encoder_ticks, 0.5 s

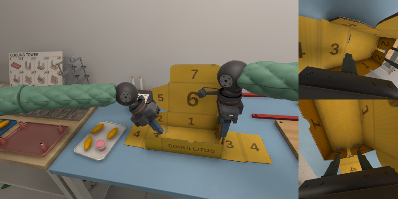R joints 91 48 -102 104 87 -78 -38, 776 -234 888, 2 0 -100, 100 8 2, 53. L joints 75 39 -89 104 90 -52 65, 751 -5 848, 4 -57 -82, 6 -82 57, 0. Torso joints 646. Camera 304 -143 1310, 78 30 -55, 30 -95 -9
3085,2594,890,3231,3034,1156,1615,53,2903,2488,1030,3232,3075,1456,2783,0,646

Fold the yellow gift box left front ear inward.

3075,2589,886,3220,3038,1161,1609,55,2839,2633,1058,3355,3113,1544,2713,0,645
